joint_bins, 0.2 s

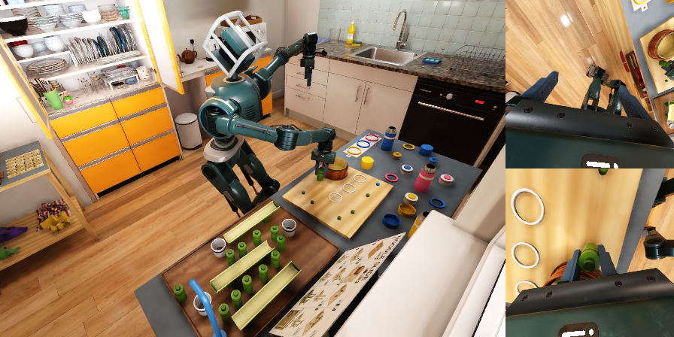R joints 86 6 -110 73 -92 81 -19, 482 -32 63, -1 -21 -98, -100 4 0, 30. L joints 148 80 -111 119 -63 115 -116, 302 359 388, 1 0 -100, 34 -94 1, 110. Torso joints 363. Base. Camera 596 -1062 896, -34 71 -62, 92 39 -6

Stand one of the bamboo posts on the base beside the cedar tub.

128 129 128 129 127 127 129 100 128 128 128 128 128 128 128 255 128 128 128 128
